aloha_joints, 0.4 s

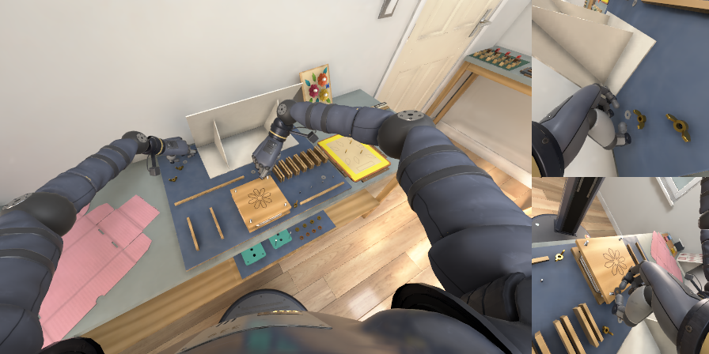R joints 80 21 -102 60 128 -76 -113, 545 -70 82, 8 10 -99, -76 65 0, 4, tips 18 33 107, 18 59 108, 6 44 65, -10 41 58, -22 40 53. L joints 63 31 -75 44 106 -41 -84, 715 258 19, 35 13 -93, -34 94 0, 18, tips 17 -24 106, 17 -70 107, 6 -44 75, -10 -40 66, -22 -39 60. Torso joints 730. Base. Head -8 53. Camera 124 -9 632, 59 -8 -80, -13 -99 0
[1.091, 0.546, -1.308, 0.774, 1.843, -0.710, -1.462, 0.19, 0.017, -0.024, 0.106, 0.017, -0.070, 0.107, 0.006, -0.044, 0.075, -0.010, -0.040, 0.066, -0.022, -0.039, 0.060, 1.396, 0.359, -1.772, 1.046, 2.241, -1.324, -1.971, 0.04, 0.018, 0.033, 0.107, 0.018, 0.059, 0.108, 0.006, 0.044, 0.065, -0.010, 0.041, 0.058, -0.022, 0.040, 0.053, 0.730, 0.000, 0.000, 0.000, -0.134, 0.931]

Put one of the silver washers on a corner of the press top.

[1.091, 0.545, -1.308, 0.773, 1.843, -0.711, -1.463, 0.19, 0.017, -0.024, 0.106, 0.017, -0.070, 0.107, 0.006, -0.044, 0.075, -0.010, -0.040, 0.067, -0.021, -0.039, 0.060, 1.390, 0.357, -1.770, 1.042, 2.236, -1.317, -1.976, 0.01, 0.018, 0.036, 0.105, 0.019, 0.055, 0.106, 0.006, 0.045, 0.065, -0.011, 0.042, 0.058, -0.021, 0.040, 0.053, 0.730, 0.000, 0.000, 0.000, -0.131, 0.931]
